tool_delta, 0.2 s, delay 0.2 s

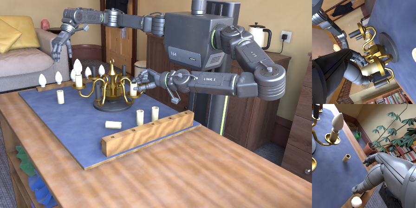R -408 337 1260, 0 100 0, -45 0 -89, 73, tips 13 -4 104, 20 82 105, 5 82 105, -9 34 56, -18 33 50. L -65 379 1043, -95 29 -15, 19 11 -98, 36, tips 13 -15 105, 20 -64 105, 6 -64 105, -9 -34 51, -18 -33 47. Base. Camera 521, 2 40 92, 100 -4 0

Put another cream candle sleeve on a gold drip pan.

R500500500500500500499t500500500i500500500m500500500r500500500l500500500 L500506477501504501505t500502500i500497500m500497500r500501503l500500502 B500500500
